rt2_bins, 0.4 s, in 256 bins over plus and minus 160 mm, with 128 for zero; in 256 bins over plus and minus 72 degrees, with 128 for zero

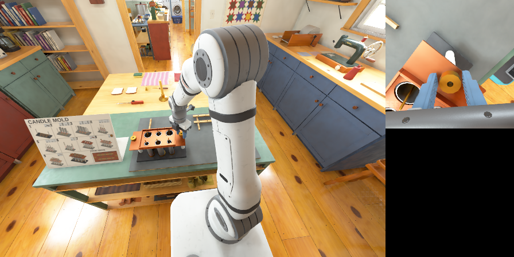R 465 148 162, 0 0 -100, -71 -70 0, 36. Base. Head -7 49. Camera 1 141 739, 65 -8 -75, -12 -99 0

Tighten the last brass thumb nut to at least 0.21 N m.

0 127 128 128 128 128 214 171 128 128 128 128 128
